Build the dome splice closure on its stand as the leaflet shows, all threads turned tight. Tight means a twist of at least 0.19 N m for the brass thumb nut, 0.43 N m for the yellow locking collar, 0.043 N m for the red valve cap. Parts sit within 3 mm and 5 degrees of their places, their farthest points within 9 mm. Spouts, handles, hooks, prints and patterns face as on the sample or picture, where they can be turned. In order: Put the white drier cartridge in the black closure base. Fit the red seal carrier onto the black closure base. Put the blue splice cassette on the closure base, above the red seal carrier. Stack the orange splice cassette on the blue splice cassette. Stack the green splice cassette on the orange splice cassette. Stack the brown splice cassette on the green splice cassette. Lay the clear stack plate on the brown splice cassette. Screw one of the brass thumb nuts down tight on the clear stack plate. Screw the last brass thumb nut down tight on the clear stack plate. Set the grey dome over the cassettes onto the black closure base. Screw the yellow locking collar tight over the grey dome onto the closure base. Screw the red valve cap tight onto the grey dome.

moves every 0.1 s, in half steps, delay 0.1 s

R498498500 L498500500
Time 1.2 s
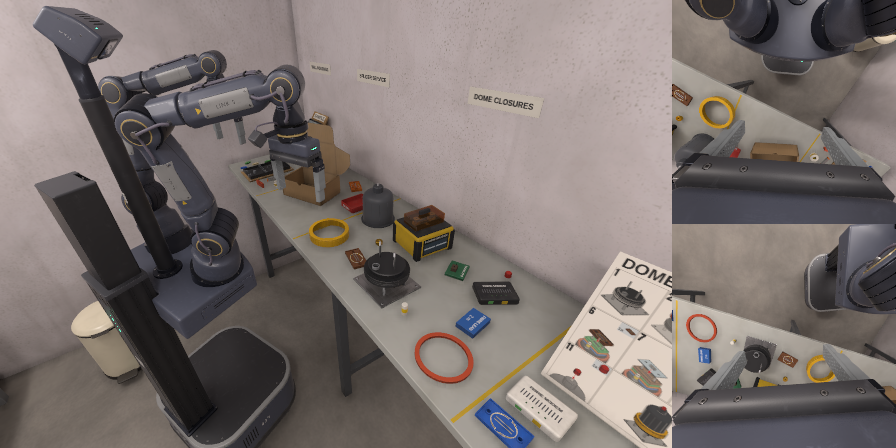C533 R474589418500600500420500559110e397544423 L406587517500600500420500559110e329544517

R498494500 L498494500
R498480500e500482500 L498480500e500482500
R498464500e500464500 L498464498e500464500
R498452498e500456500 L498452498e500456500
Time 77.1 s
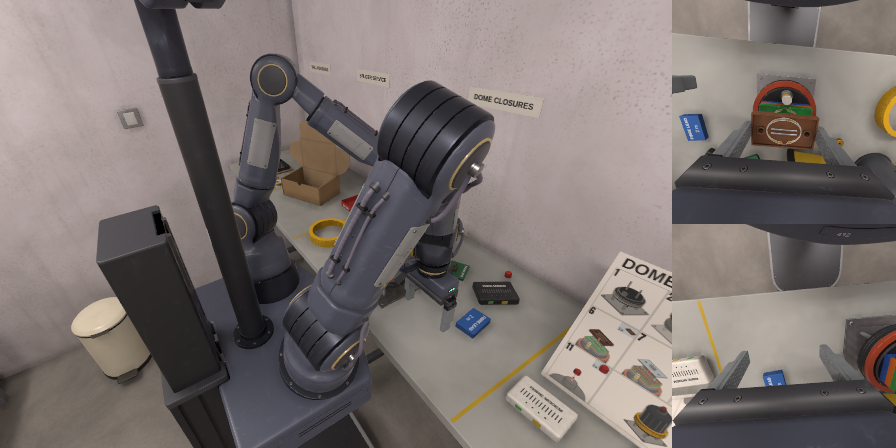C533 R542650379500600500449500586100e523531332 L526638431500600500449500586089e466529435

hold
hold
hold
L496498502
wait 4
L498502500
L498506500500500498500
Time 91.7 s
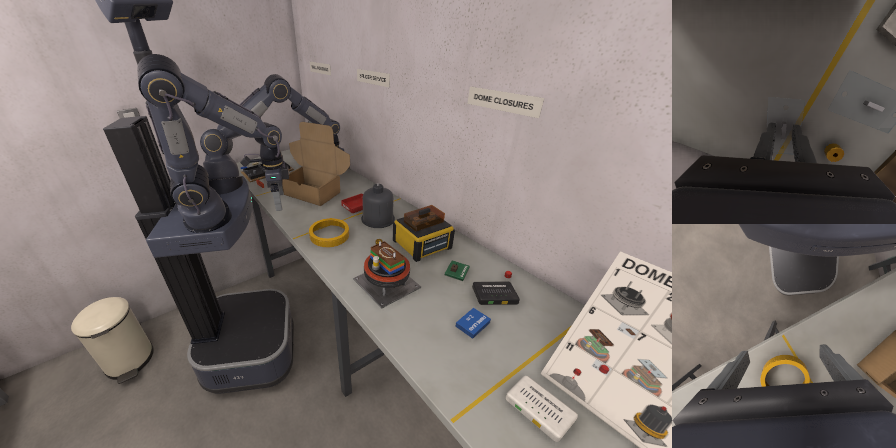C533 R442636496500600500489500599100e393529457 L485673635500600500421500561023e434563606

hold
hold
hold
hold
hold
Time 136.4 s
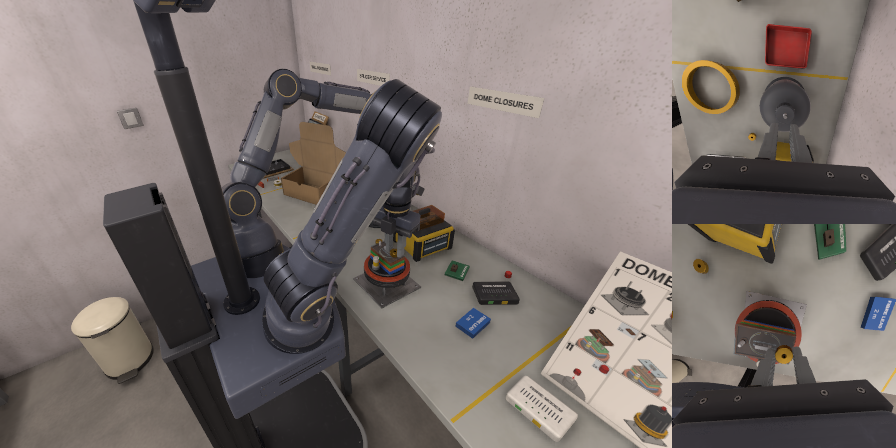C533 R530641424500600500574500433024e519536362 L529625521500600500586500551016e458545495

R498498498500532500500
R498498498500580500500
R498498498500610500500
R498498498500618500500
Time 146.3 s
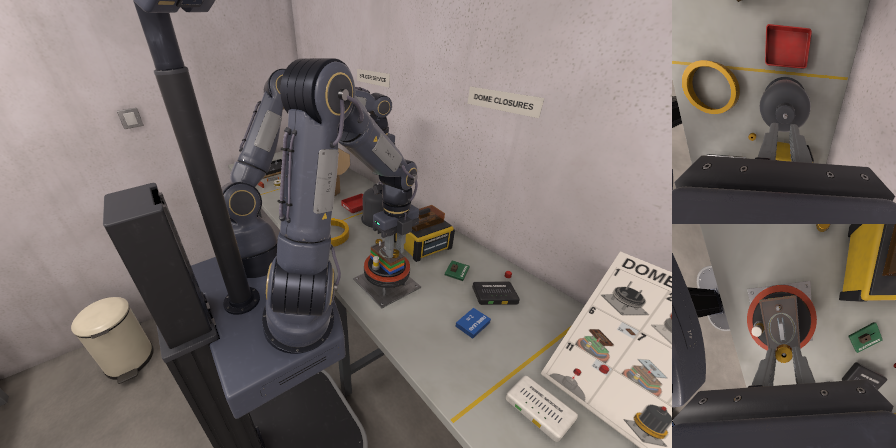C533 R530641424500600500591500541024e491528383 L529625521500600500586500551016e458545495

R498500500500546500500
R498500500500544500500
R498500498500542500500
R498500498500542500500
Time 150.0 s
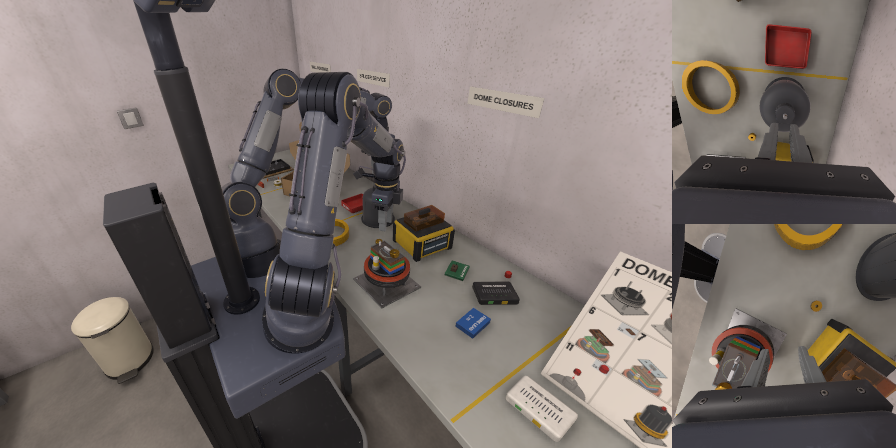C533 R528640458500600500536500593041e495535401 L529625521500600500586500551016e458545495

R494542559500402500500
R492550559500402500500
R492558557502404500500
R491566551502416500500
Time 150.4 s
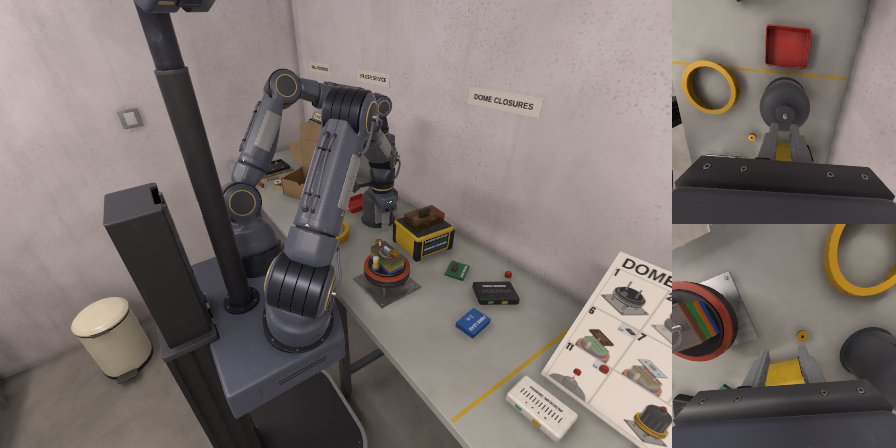C533 R527651471500600500463500593041e503544411 L529625521500600500586500551016e458545495

R492574545502430500500
R497560526502462500500
R497542508
R498518498502498498500
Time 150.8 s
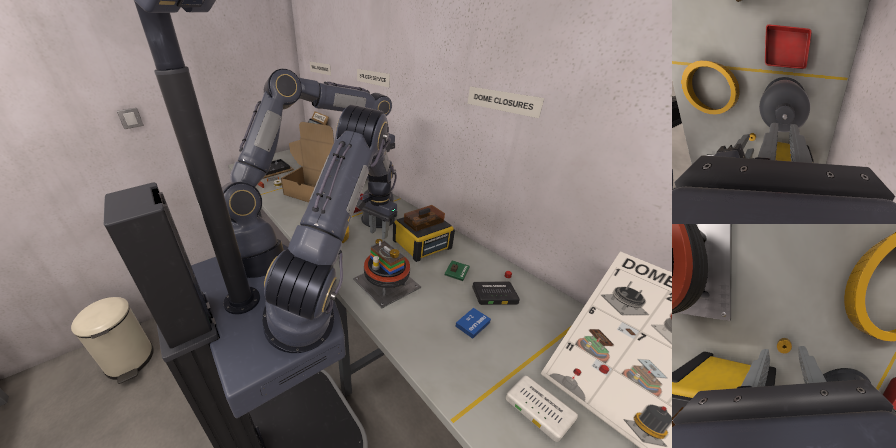C533 R526665479499600500429500570041e509555420 L529625521500600500586500551016e458545495

R500504496
R500498498500500500500
hold
hold
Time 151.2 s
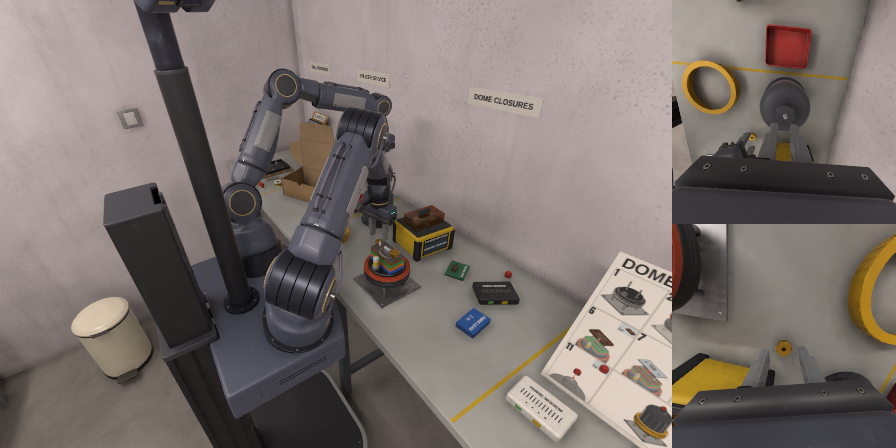C533 R526666479500600500429500570041e509557421 L529625521500600500586500551016e458545495

hold
hold
R500498496
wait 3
R500510498
R500522498
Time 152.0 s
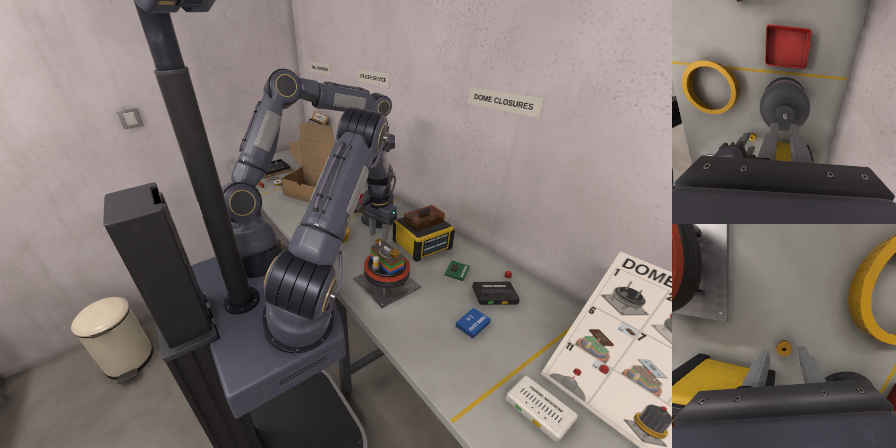C533 R526666479500600500429500570041e509557421 L529625521500600500586500551016e458545495

R502526498
R500522498
R500512498
hold
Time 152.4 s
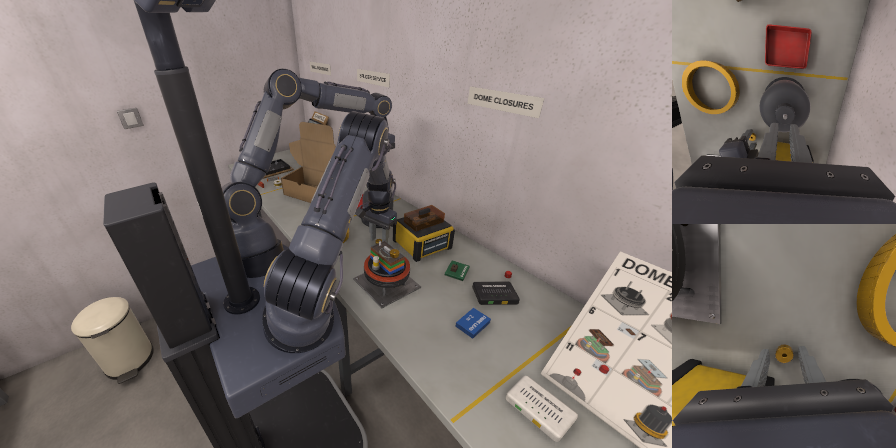C533 R526672479500600500429500570041e510559423 L529625521500600500586500551016e458545495

hold
R498498498500500500460
hold
hold
hold
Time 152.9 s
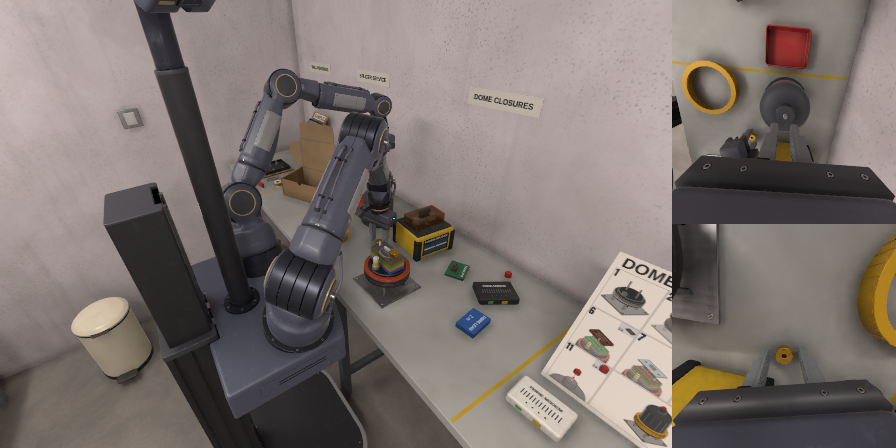C533 R526672479500600500429500570041e510560424 L529625521500600500586500551016e458545495

hold
hold
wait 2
R500480496500496500500
R499462492500486500500
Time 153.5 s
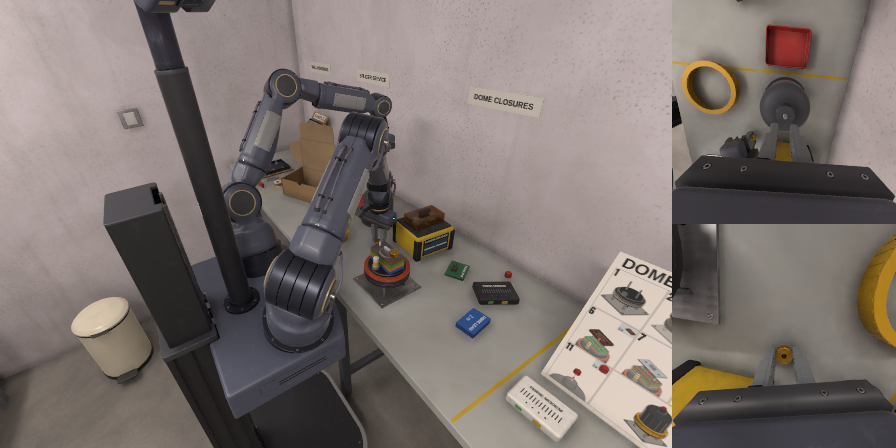C533 R526672479500600500429500570024e510560424 L529625521500600500586500551016e458545495

R498448480500456500500
R497442466500426500500
R498444460500408500500
R496452456500398500500
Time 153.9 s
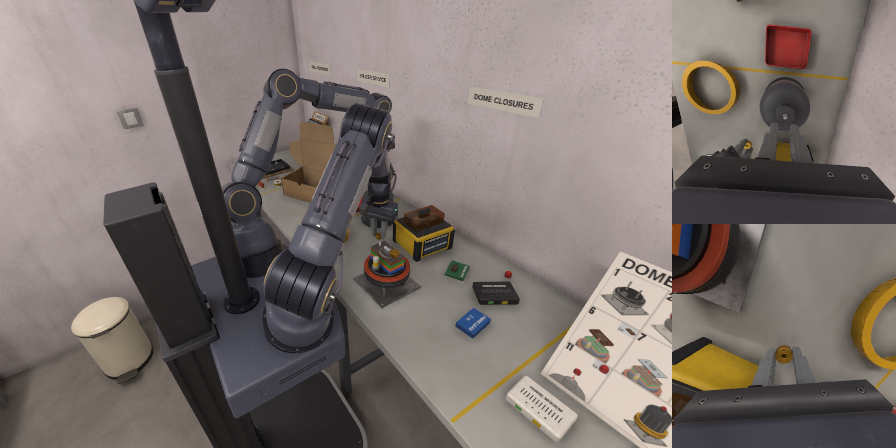C533 R525662476500600500410500544024e512553416 L529625521500600500586500551016e458545495

R496458458500396500500
R496460460500396498500
R496462460500394498500
R496464462498396500500
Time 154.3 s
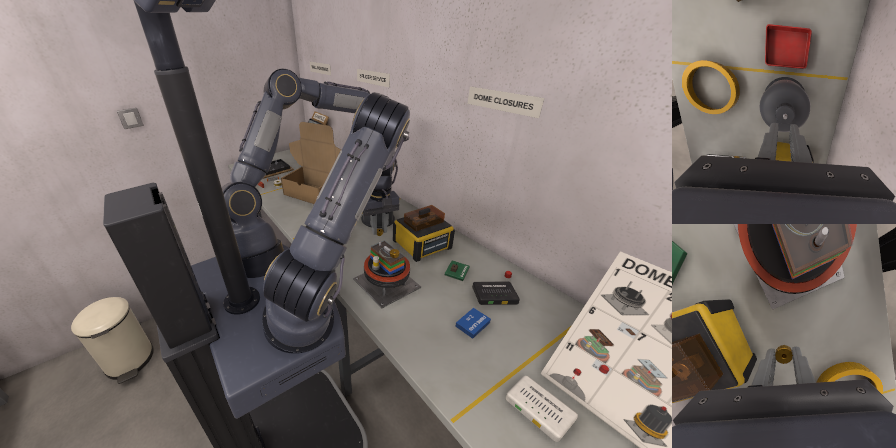C533 R525652467500600501405500468024e518547404 L529625521500600500586500551016e458545495

R496464464498396500500
R496464464500396500500
R496466464500398500500
R496466462500398500500
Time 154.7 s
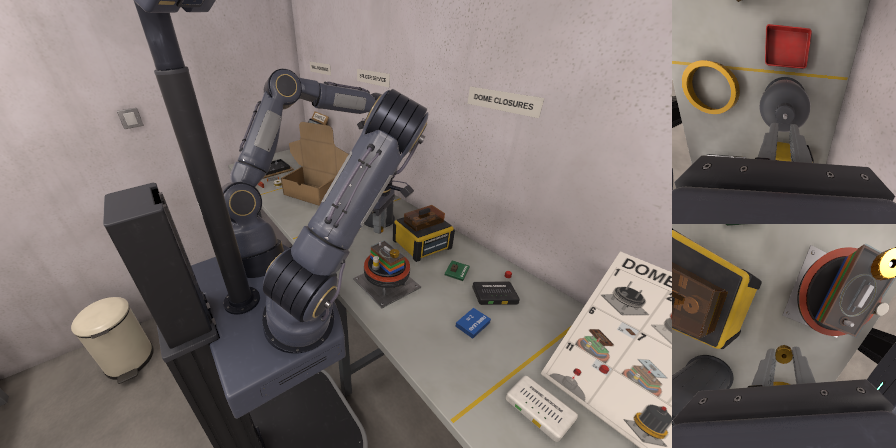C533 R524645459500600500456500410024e523545392 L529625521500600500586500551016e458545495

R496464462500394500500
R496462462500396500500
R494460458498394500500
R496458456498394498500
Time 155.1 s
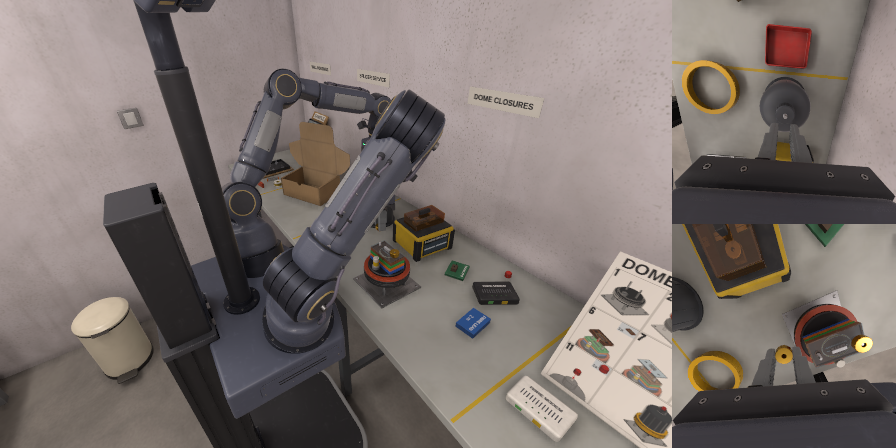C533 R524637452500600501531501405024e527543381 L529625521500600500586500551016e458545495

R496456454500400500500
R493458452500410500500
R494474458500436500500
R497494466498462500500
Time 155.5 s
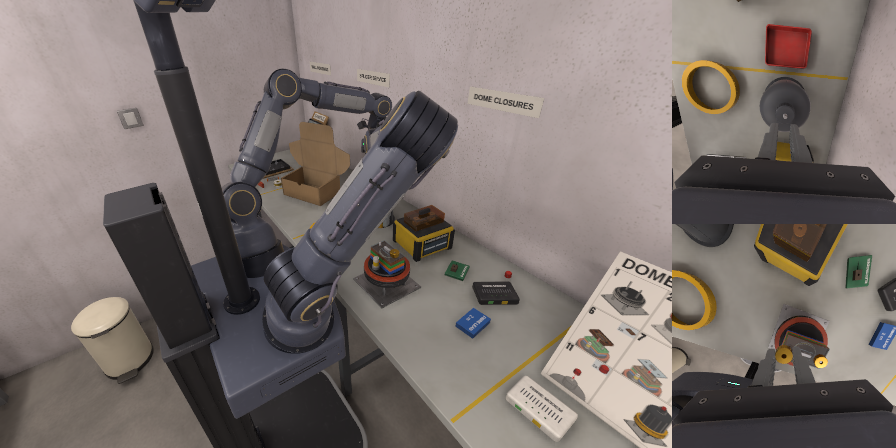C533 R523628442500600501587500451024e527541369 L529625521500600500586500551016e458545495

R498508480498482500500
R497512494
R498510498
hold
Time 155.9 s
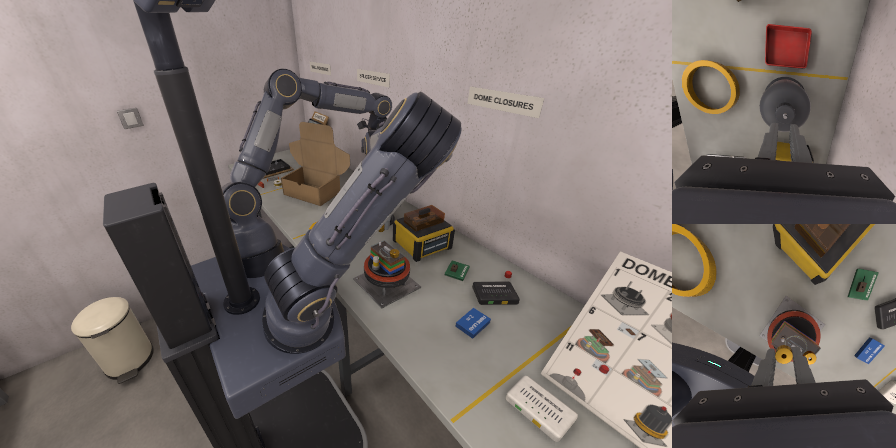C533 R522629438500600500594500467024e527541365 L529625521500600500586500551016e458545495

hold
hold
R496512500502502500500
R496526502
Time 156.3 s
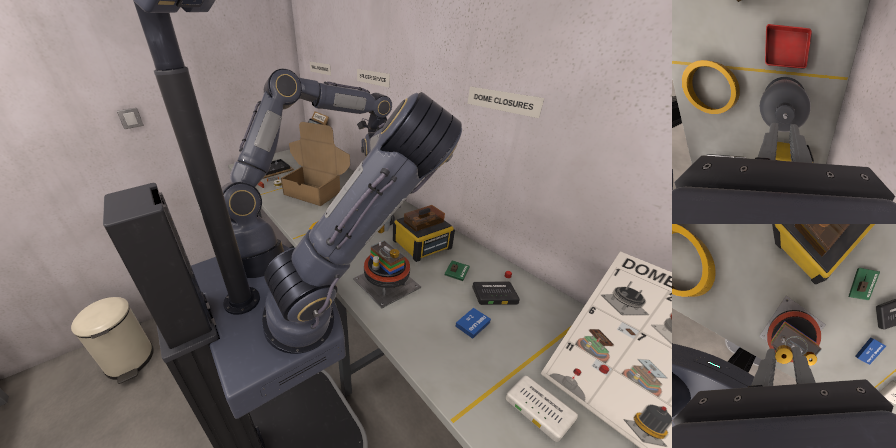C533 R522630438500600500594500466024e527541365 L529625521500600500586500551016e458545495

R498532502
R498532500
R498524498
R498516498
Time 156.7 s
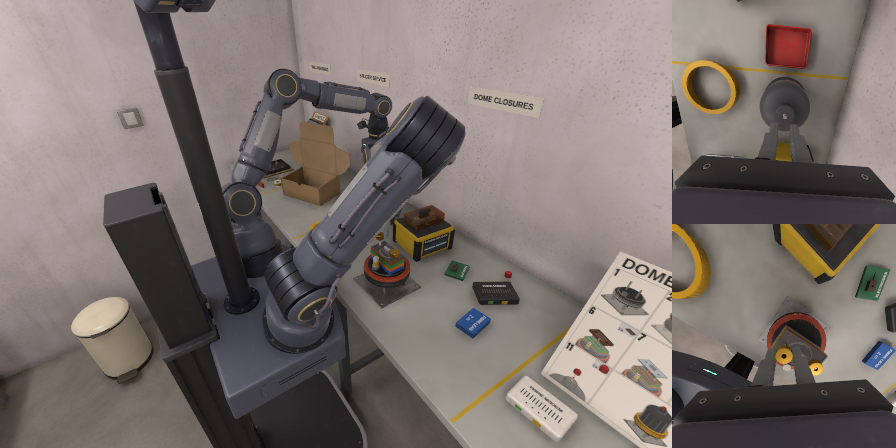C533 R522637438500600500594500466024e529543368 L529625521500600500586500551016e458545495

R498512498
R498512498
R498510498
R498508500
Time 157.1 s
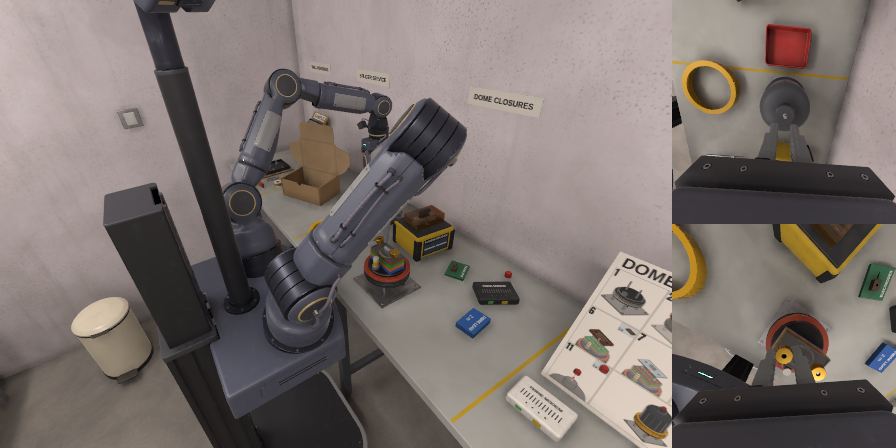C533 R522640438500600500594500466024e530544369 L529625521500600500586500551016e458545495

R498506500
hold
hold
R498504500500548502500
R498504500500596502500
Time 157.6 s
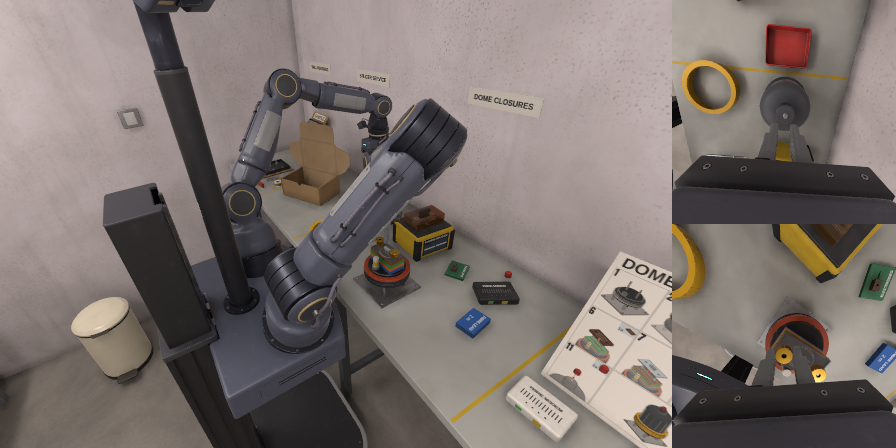C533 R522640438501600500594500466024e530544369 L529625521500600500586500551016e458545495

R498504500500614500500
R498504498500614500500
R498504500500616500500
R496504500500616500500
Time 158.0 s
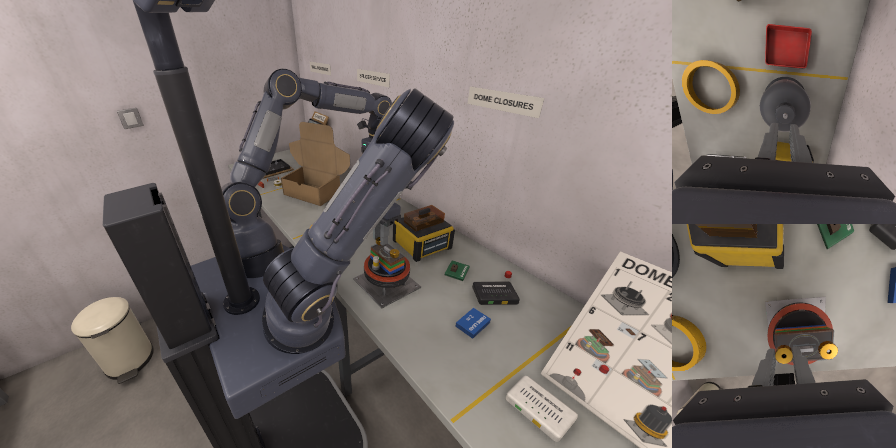C533 R522640438500600500543500410024e525540371 L529625521500600500586500551016e458545495

R496504500500618500500
R496504500500616500500
R496504500500616500500
R496504500500616502500
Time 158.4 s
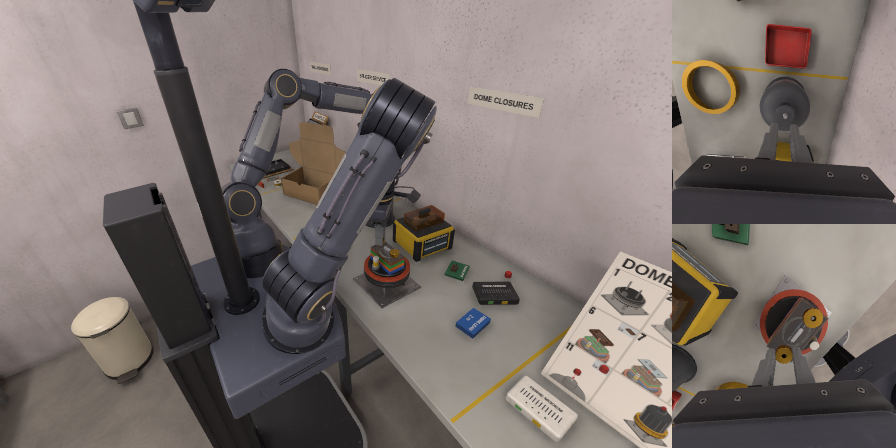C533 R522640438500600499459499409024e519537374 L529625521500600500586500551016e458545495

R496504500502616502500
R496504500500616500500
R496504500500616500500
R496504500500616500500
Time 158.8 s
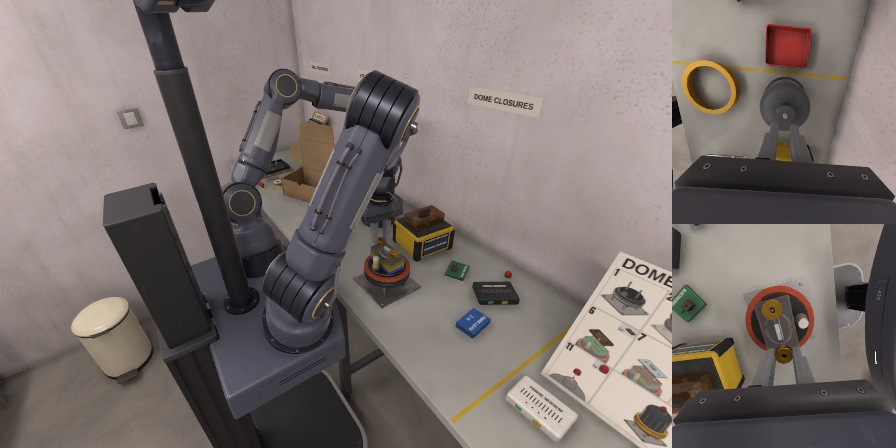C533 R522640438499600499404499472024e514534376 L529625521500600500586500551016e458545495

R496504500500618500500
R498504502500618500500
R498504502500618500500
R498504502500616500500
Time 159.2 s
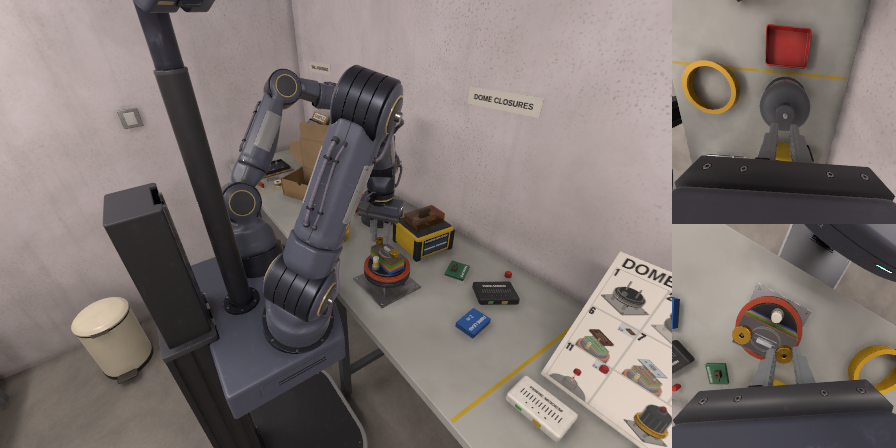C533 R522640438499600499417500555024e509532379 L529625521500600500586500551016e458545495

R498504502502614500500
R498504500502614500500
R498504500500618500500
R498504500500618500500
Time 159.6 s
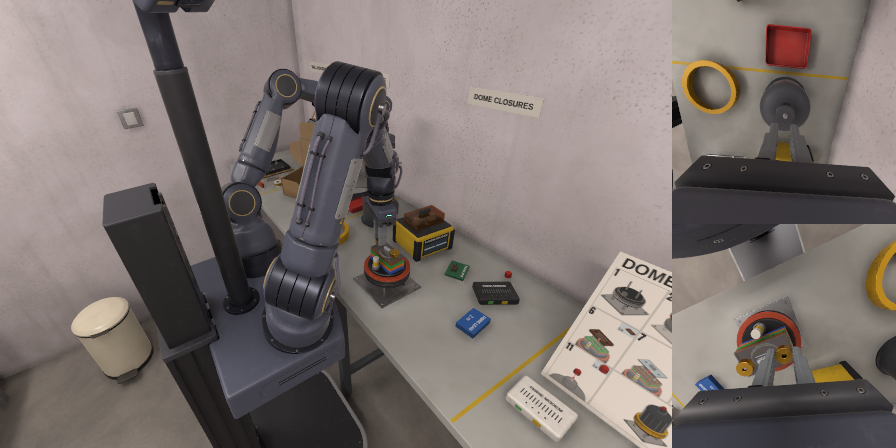C533 R522640438499600500499500600024e501530383 L529625521500600500586500551016e458545495

R498504500500614500500
R498504500500618500500
R498504500500618500500
R498504500500616500500
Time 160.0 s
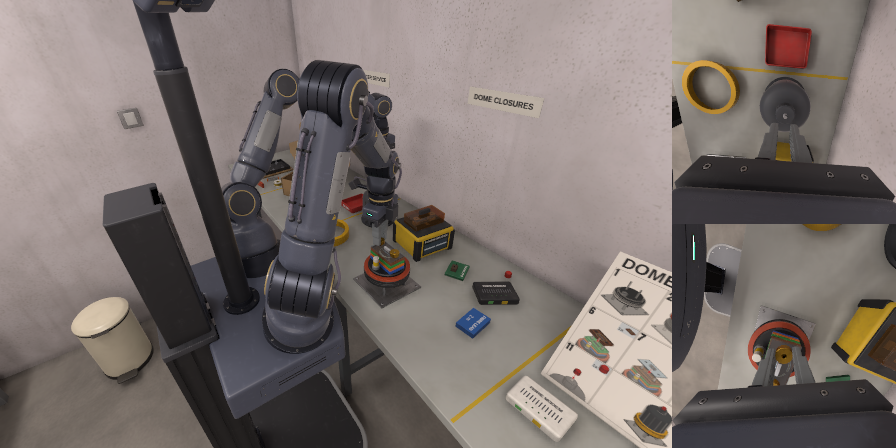C533 R522640438499600500568500574024e496529385 L529625521500600500586500551016e458545495

R498504500500616500500
R498504500500616500500
R498506498500614500500e450508539
R498506498500610500510e427516555
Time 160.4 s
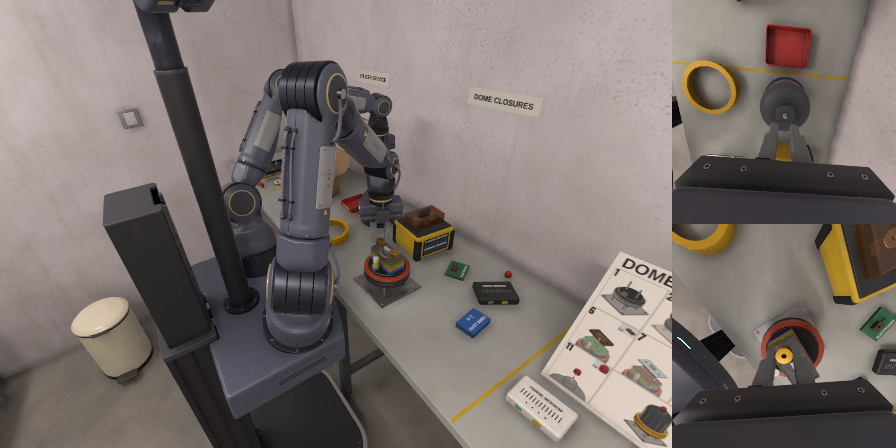C533 R522640438500600501600500497024e488529390 L529625521500600500586500551016e458545495

R498504500500568500500
R498504500500526500500
hold
hold
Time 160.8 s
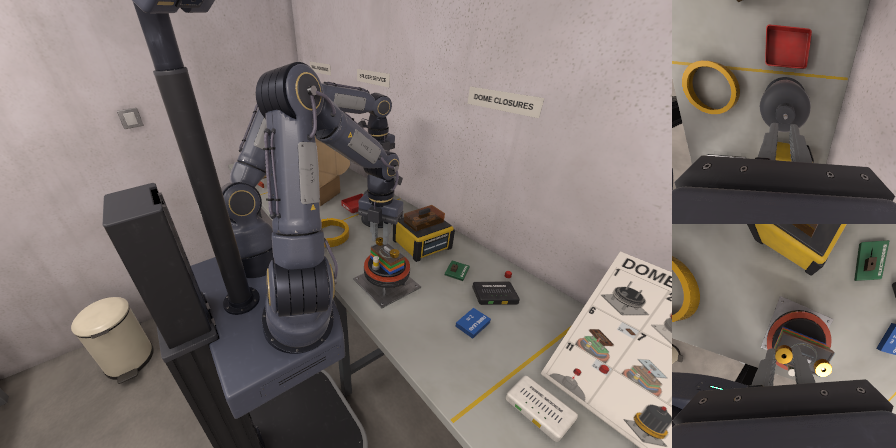C533 R522641438500600500585500447027e478531397 L529625521500600500586500551016e458546495

hold
R498498496500492500500
R498498496500450500500
R498500498500406500500
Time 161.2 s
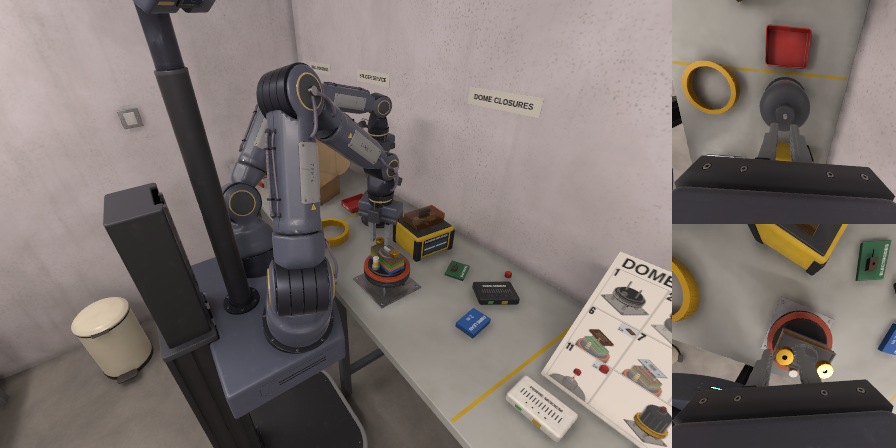C533 R522641438500600500588500453034e480531396 L529625521500600500586500551016e458545495

R500500498502386500500
R500498498502384500500
R498498498500382500500
R498498498500382500500
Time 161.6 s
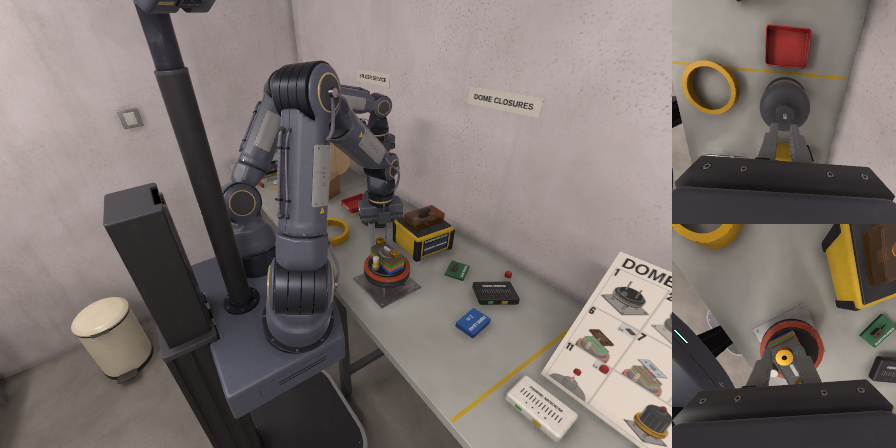C533 R522641438500600501597500525034e487530391 L529625521500600500586500551016e458545495

R500498498502380500500
R500498498502380500500
R500500498500380500500
R498500498500382500500
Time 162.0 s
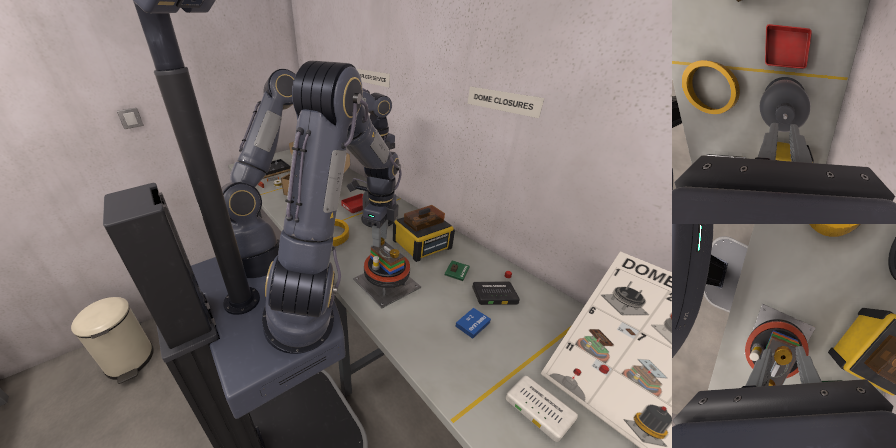C533 R522641438499600501541500591034e495530386 L529625521500600500586500551016e458545495

R498498498500380500500
R498498496500382500500
R500498498502382500500
R500500498502380500500
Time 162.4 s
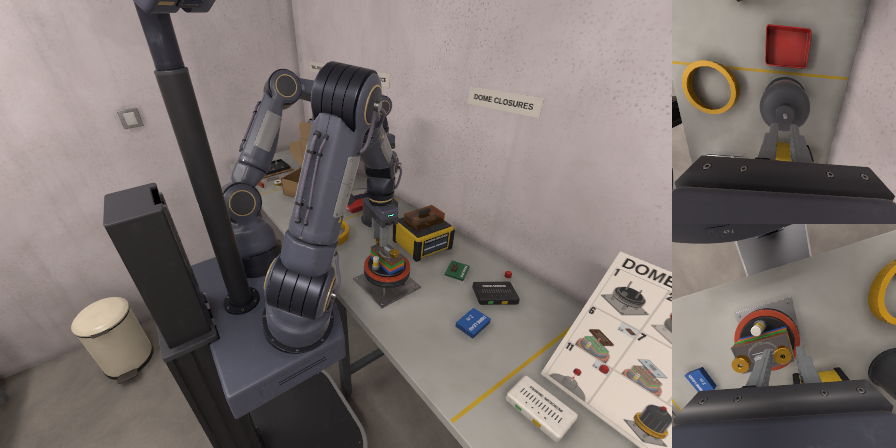C533 R522641438499600500445500583034e504531381 L529625521500600500586500551016e458545495

R500500498500380500500
R498498498500382500500
R498498498502382500500
R498498498502382498500
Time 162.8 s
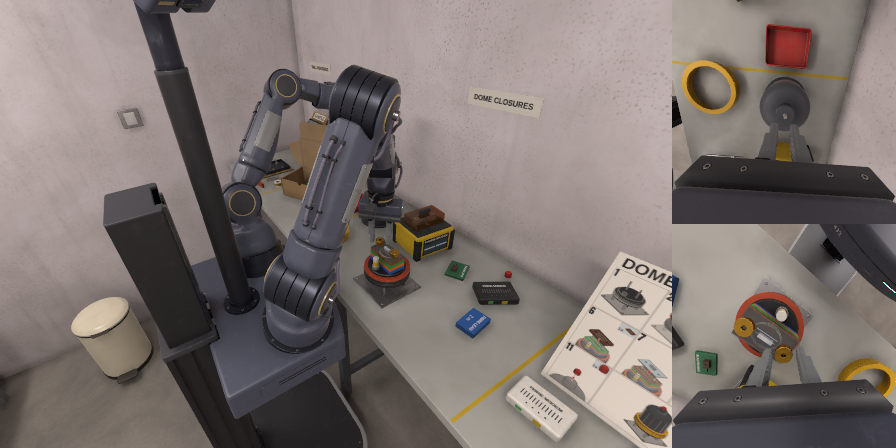C533 R522641438499600500402499519034e509533379 L529625521500600500586500551016e458545495

R500500498500382498500
R500500498500382500500
R500500498500380500500
R498498498502382500500
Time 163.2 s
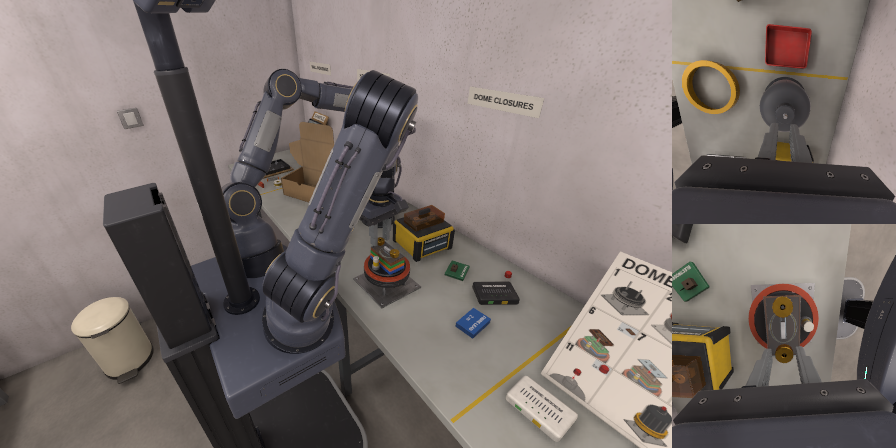C533 R522641438499600500432499427034e517536375 L529625521500600500586500551016e458545495

R498498498502384500500
R498500498500384500500
R498500498500382500500e522512494
R500498498500382500500
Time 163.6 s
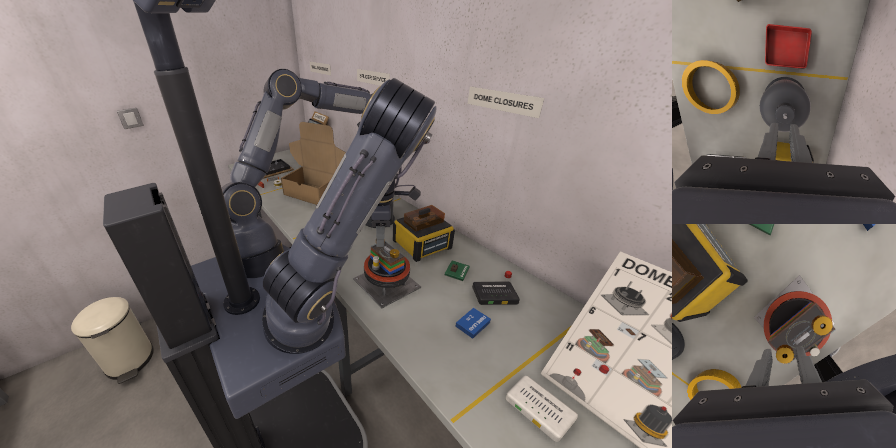C533 R522641438499600500503500400034e521538373 L529625521500600500586500551016e458545495

R498498498502380500500
R498500498502390500500
R498500498500430500500
R498498498500476500500
